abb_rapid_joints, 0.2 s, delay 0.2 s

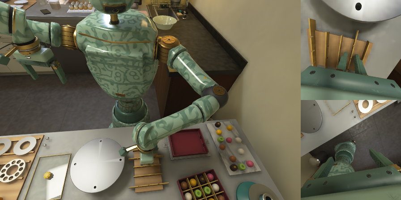R joints 136 52 -94 127 -97 119 -144, 343 -200 284, 0 1 -100, 0 -100 -1, 110. L joints 91 45 -94 102 -128 98 -47, 492 214 28, 0 0 -100, -97 -26 0, 22. Torso joints 289. Base. Camera 707 243 659, -66 -7 -75, -16 99 4
T_ROB_R: MoveAbsJ [135.9,52.5,-93.6,127.1,-96.9,118.8,-144.3], vmax, fine, tool0;
T_ROB_R: g_MoveTo 110.0;
T_ROB_L: MoveAbsJ [91.2,44.8,-93.9,102.1,-127.5,98.3,-47.1], vmax, fine, tool0;
T_ROB_L: g_MoveTo 21.8;
Set_torso [288.8];
Set_base [0.0,0.0,0.0];

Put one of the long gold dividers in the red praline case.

T_ROB_L: MoveAbsJ [91.3,44.8,-93.9,102.1,-127.5,98.4,-47.2], vmax, fine, tool0;
T_ROB_L: g_MoveTo 0.0;
Set_base [0.0,0.1,0.0];
